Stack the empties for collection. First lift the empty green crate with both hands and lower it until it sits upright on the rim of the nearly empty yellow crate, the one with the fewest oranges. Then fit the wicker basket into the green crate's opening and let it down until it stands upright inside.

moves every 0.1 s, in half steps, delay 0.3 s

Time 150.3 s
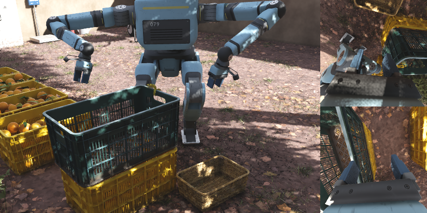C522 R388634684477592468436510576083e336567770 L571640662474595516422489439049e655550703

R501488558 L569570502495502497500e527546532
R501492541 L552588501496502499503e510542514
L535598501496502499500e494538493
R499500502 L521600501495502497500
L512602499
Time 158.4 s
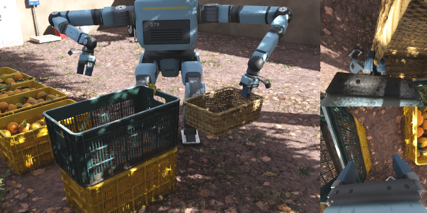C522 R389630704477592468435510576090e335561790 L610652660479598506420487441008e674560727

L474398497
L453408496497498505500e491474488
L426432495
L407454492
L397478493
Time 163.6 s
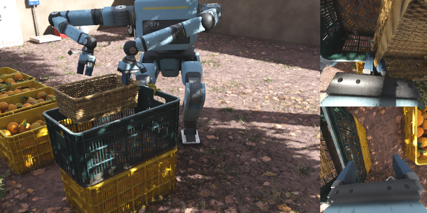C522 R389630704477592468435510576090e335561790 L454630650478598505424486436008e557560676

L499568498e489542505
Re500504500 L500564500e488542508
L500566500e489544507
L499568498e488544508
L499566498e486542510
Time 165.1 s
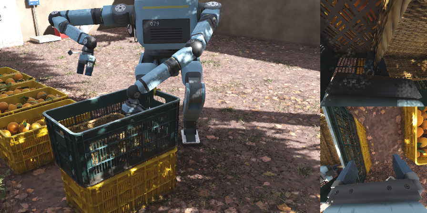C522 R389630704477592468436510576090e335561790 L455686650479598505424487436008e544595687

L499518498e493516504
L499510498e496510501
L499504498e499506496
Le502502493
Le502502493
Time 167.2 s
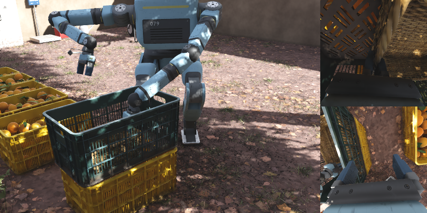C522 R389630704477592468435510576090e335561790 L455696650479598505424487436008e540602692

hold
hold
L502494499
L499476498
L499452498
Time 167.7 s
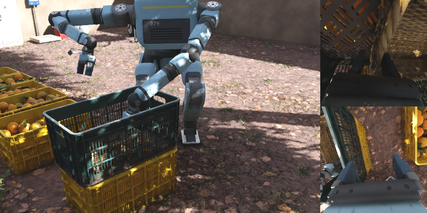C522 R389630704477592468436510576090e335561790 L455696650479598505424487436044e540602692

L498430501
L498412501e529436461
L500404500e527428464
L502402499e527432468
L500402500e526436474
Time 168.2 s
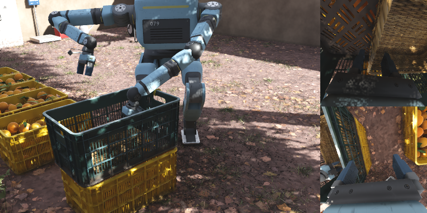C522 R389630704477592468435510576090e335561790 L454686650479598504424486436044e544596687

L500404500500500500508e521438478
L498402501e520438482
L505404505502502499531e523440484
L514408513e533438485
L526418528500500500514e543436484
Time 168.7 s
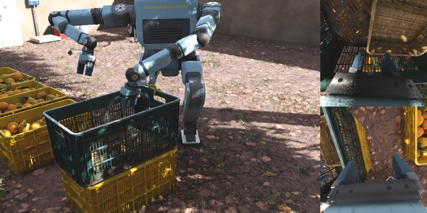C522 R389630704477592468436510576090e335561790 L454659650479598504424486436044e552576679

L544436546
L557454557500500500503
L565468563
L565474565502500499500
L560478561e560462498
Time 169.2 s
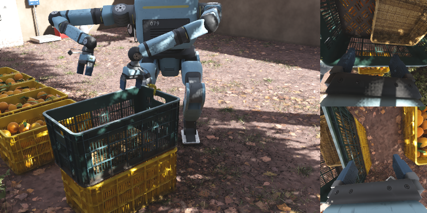C522 R389630704477592468436510576090e335561790 L461635656479598504424486436086e563559674

L554482556
L546486548
L539488537
L531490529
L520494521
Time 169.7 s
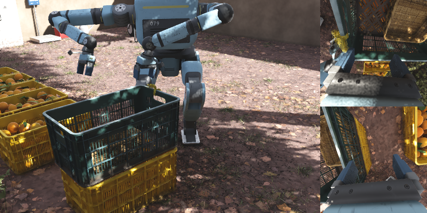C522 R389630704477592468435510576090e335561790 L477627673479598504424486436089e581548673

hold
hold
hold
L500500500
hold
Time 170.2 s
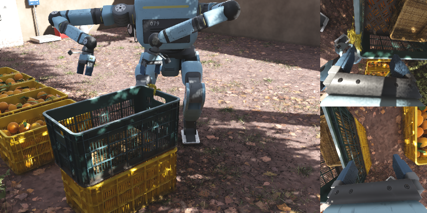C522 R389630704477592468435510576090e335561790 L484625680479598504424486436089e588545674

hold
hold
L501502502
hold
L500500500
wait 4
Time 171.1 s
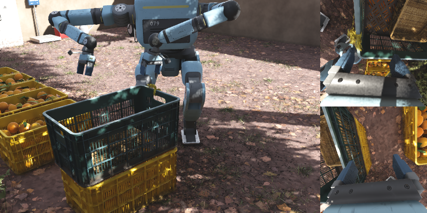C522 R389630704477592468436510576090e335561790 L484625681479598505424487436089e588545674

hold
hold
hold
hold
hold
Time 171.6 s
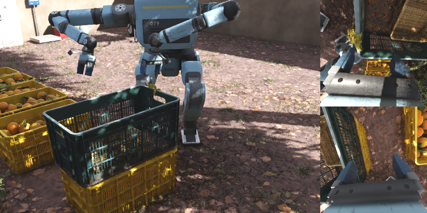C522 R389630704477592468436510576090e335561790 L484625681479598505424487436089e588545674

done
